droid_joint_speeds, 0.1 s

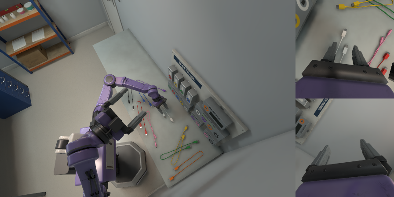R joints 157 1 104 32 89 82 -147, 406 62 785, 71 69 -16, -43 60 68, 94. L joints 127 75 49 105 102 60 -52, 540 297 91, 34 -49 -81, -81 -59 1, 50. Torso joints 691. Base. Camera 484 -160 1235, -5 46 -89, 99 -11 -12

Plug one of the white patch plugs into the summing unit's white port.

[0.00, 0.00, 0.00, 0.00, 0.00, 0.00, 0.00, 0.00, -0.76, -0.13, 0.35, -0.45, 1.48, -0.23, -1.61, 0.47, 0.000, 0.000, 0.000, 0.00]
